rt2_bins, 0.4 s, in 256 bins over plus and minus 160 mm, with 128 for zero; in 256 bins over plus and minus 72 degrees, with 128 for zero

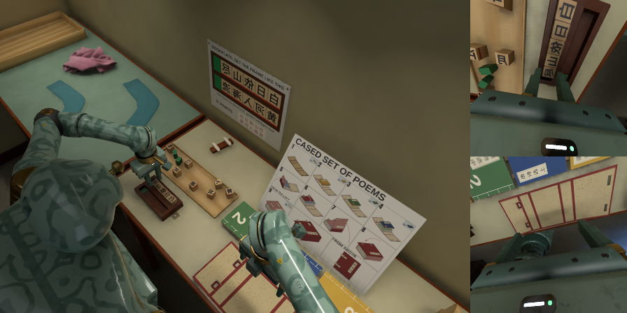R 383 -230 215, -1 0 -100, -1 -100 0, 110. L 399 289 61, -1 0 -100, -100 -2 1, 30. Base. Camera 133 -392 994, 45 46 -77, 72 -69 1

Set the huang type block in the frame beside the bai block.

0 128 128 128 128 128 128 0 151 102 148 128 128 147 174 128 128 128
